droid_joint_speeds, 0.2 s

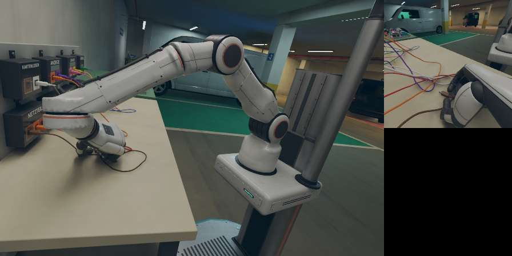R joints -1 49 73 -73 111 150, 645 -189 853, 18 -54 -82, -95 -30 -1, 9, tips 23 44 155, 25 88 157, 9 62 105, -14 57 94, -30 56 85. Torso joints 448. Base. Camera 709 496 1210, -50 -80 -31, -86 47 18

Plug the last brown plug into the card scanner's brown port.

[0.00, 0.02, -0.02, 0.00, 0.00, 0.00, 0.93, 0.000, 0.000, 0.000, 0.000, 0.000, 0.000, 0.000, 0.000, 0.000, 0.000, 0.000, 0.000, 0.000, 0.000, 0.000, 0.000, 0.000, 0.000, 0.00]
